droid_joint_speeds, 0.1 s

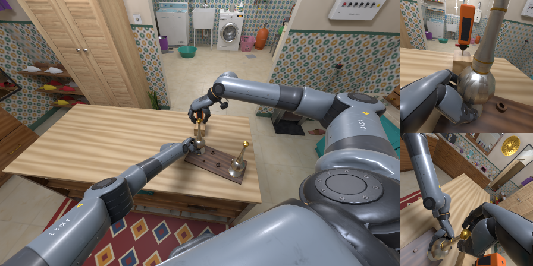R joints 49 73 -53 107 96 -51 -24, 577 -205 267, 0 0 -100, 49 87 -1, 27, tips 17 25 123, 25 68 124, 6 69 124, -13 40 66. L joints 55 -3 -78 34 95 -13 23, 583 -198 27, -25 -64 -73, -95 29 7, 25, tips 22 -18 124, 26 -74 124, 6 -44 69, -13 -42 61. Torso joints 784. Base. Camera 118 -26 740, 61 -24 -75, -37 -93 0

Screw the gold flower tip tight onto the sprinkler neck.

[0.01, -0.01, 0.00, -0.02, 0.00, 0.00, 0.00, 0.71, 0.000, 0.000, 0.000, 0.000, 0.000, 0.000, 0.000, 0.000, 0.000, 0.000, 0.000, 0.000, 0.00, -0.07, 0.14, -0.12, 0.05, -0.06, -0.19, 0.90, 0.000, 0.000, 0.000, 0.000, 0.000, 0.000, 0.000, 0.000, 0.000, 0.000, 0.000, 0.000, 0.000, 0.000, 0.000, 0.00]
